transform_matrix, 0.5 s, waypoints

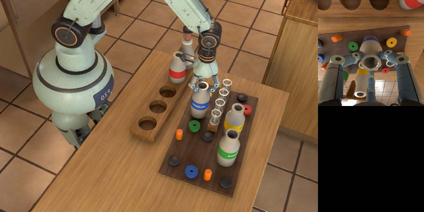R 476 114 169, 0 0 -100, 50 87 1, 39, tips 0 -28 146, 24 13 146, -23 14 146. Base. Camera 725 -801 1145, -28 59 -76, 90 44 1
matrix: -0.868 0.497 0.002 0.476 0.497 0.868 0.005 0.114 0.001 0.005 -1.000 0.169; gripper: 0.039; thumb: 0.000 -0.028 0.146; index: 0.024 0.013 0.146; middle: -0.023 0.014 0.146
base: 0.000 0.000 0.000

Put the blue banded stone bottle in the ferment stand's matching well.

matrix: -0.868 0.497 0.008 0.425 0.497 0.868 0.005 0.055 -0.004 0.008 -1.000 0.216; gripper: 0.024; thumb: 0.000 -0.007 0.137; index: -0.002 -0.002 0.131; middle: 0.002 -0.001 0.132
